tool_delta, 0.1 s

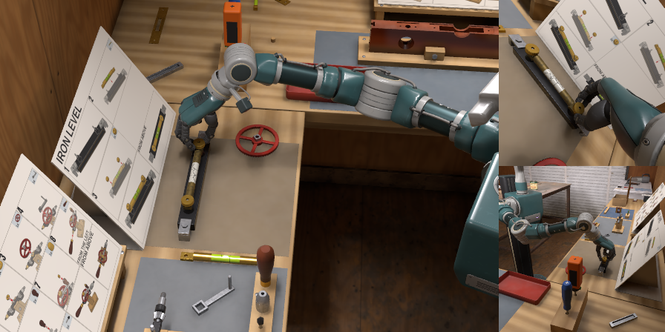R -135 1364 1331, -1 100 1, -96 -1 -27, 19, tips 13 30 124, 24 65 126, 6 64 125, -9 41 57, -21 40 52. Base. Camera 1426, -1 74 68, 100 1 0

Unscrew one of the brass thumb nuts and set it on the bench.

R501499500500501500501t500499500i500501500m500501500r500500500l500499501 B500500500
